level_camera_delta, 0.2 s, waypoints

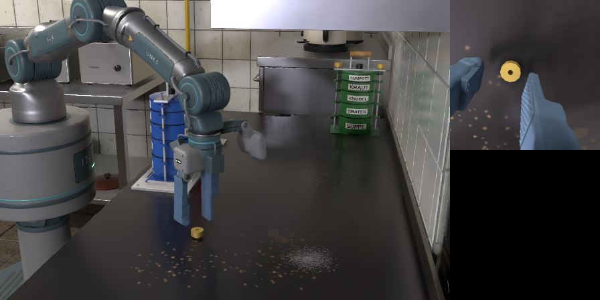R -41 457 968, -1 100 0, 81 0 59, 45. Base. Camera 505, 0 32 95, 100 0 0

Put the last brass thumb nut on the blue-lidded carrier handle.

R499499501499500499500 B500500500
